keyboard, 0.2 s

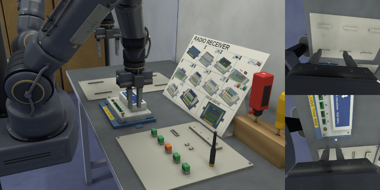R -26 360 820, -1 100 0, 93 1 37, 20. L -158 277 1225, 0 100 0, 93 0 37, 72. Base. Camera 443, 0 37 93, 100 0 0

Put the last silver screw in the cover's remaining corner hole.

R> d46 r1 s23
